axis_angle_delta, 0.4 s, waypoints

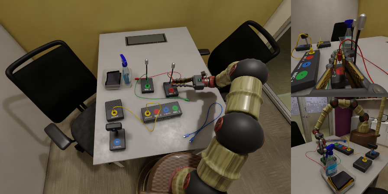R 621 25 113, -1 99 -13, 100 0 -2, 12. Base. Head 3 58. Camera 48 192 855, 52 3 -85, 5 -100 0

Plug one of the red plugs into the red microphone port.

position: 0.0 0.0 -1.5; rotation: -0.26 -0.96 -0.08 0.4; gripper: 0.0
base: 0.0 0.0 0.0
head: -0.1 0.0
